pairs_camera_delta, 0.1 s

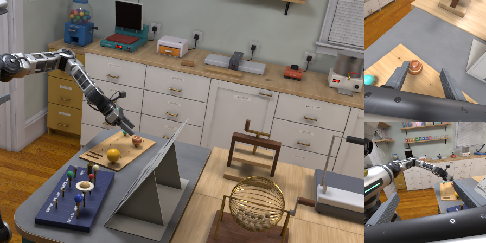R -591 -80 1442, 28 -28 92, 96 11 -26, 110. L -219 33 2007, 67 66 34, 7 40 -91, 63. Camera 1826, 13 -91 -39

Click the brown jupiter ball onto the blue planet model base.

R: position x=+0 y=+0 z=+0 | L: position x=+8 y=+5 z=+25 rotation rx=+0.2 ry=-1.4 rz=-0.6 grip=-1
